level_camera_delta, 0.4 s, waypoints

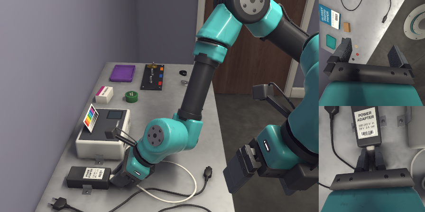R -103 615 617, -64 77 3, 6 0 100, 18. L 160 360 357, -32 92 23, 94 28 22, 94. Camera 638, 0 53 85, 100 -1 0

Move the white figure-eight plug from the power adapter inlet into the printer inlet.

R544492498500500500482 L500500500
